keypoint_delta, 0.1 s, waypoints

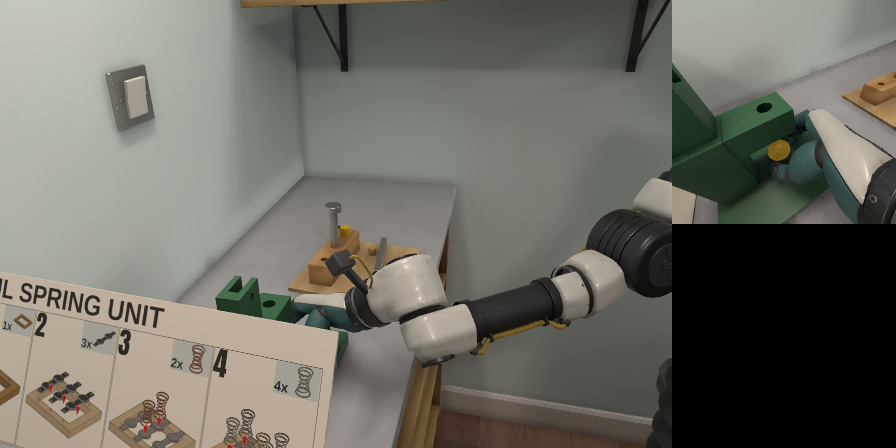R -101 477 586, -63 71 -33, -47 -1 88, 32, tips 16 24 124, 24 72 125, 6 71 125, -10 43 56, -22 42 51. Base. Camera 518, -2 42 91, 100 4 0

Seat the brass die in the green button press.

R499500501505501494500502502t500498500i500502500m500502500r500500500l501500500 B499500500
